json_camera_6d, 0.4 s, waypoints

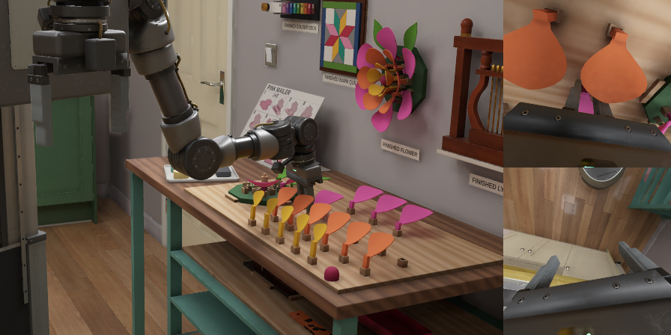R -210 -48 921, -2 97 23, 59 -17 79, 110. L 146 102 1940, 12 94 30, -44 -22 87, 22. Base. Camera 1432, 2 -97 -23
{"right": {"position": [-0.210, -0.048, 0.921], "rotation": [-0.810, -0.155, 0.566, 0.586, -0.174, 0.791], "gripper": 0.110}, "left": {"position": [0.146, 0.102, 1.940], "rotation": [-0.890, 0.240, -0.387, -0.439, -0.222, 0.871], "gripper": 0.022}, "base": [0.000, 0.000, 0.000]}

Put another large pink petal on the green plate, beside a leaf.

{"right": {"position": [-0.210, -0.048, 0.921], "rotation": [-0.810, -0.155, 0.566, 0.586, -0.174, 0.791], "gripper": 0.110}, "left": {"position": [0.146, 0.102, 1.940], "rotation": [-0.893, 0.244, -0.379, -0.432, -0.223, 0.874], "gripper": 0.013}, "base": [0.000, 0.000, 0.001]}
